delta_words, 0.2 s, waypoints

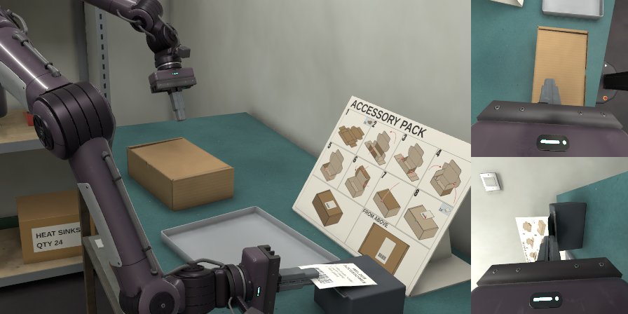R 131 568 953, 92 9 38, -9 100 -4, 0. L -135 490 1609, 25 88 -40, -85 0 -52, 0. Base. Camera 660, 0 35 94, 100 -1 0

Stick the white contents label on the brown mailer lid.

R left 13 up 21 near 6 tipaway 0 open 1 L right 30 down 1 near 12 tipaway 0 open 1 B500500500
